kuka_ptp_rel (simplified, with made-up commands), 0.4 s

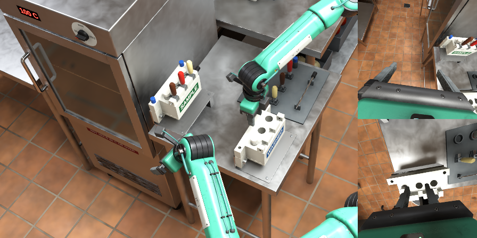R joints 118 0 -112 85 -59 73 -114, 544 109 1034, 0 0 -100, 14 -99 0, 41. L joints 116 75 -93 110 80 -75 36, 611 443 1166, 64 0 -77, 0 -100 0, 110. Torso joints 601. Camera -56 895 2398, 47 -37 -80, -75 -64 -15

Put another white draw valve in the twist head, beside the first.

R: PTP_REL {A1 -1.79, A2 8.72, A3 -2.44, A4 0.26, A5 -2.63, A6 0.76, A7 -8.47}
L: PTP_REL {A1 0.01, A2 0.13, A3 0.02, A4 0.01, A5 0.05, A6 0.03, A7 -0.10}
